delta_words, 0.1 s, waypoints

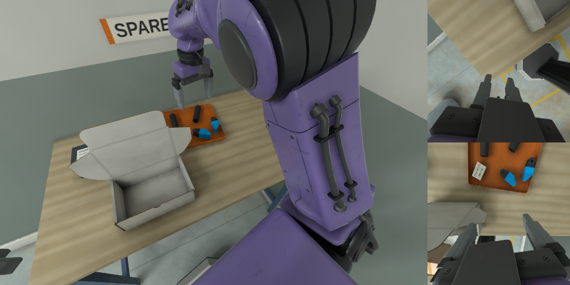R -60 327 469, 0 100 0, 80 0 60, 94. L -434 428 43, 7 98 16, 93 0 -37, 30. Base. Head -37 49. Camera 609, 0 76 65, 100 0 0

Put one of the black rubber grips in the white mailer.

R left 1 L right 1 near 1 B555499469
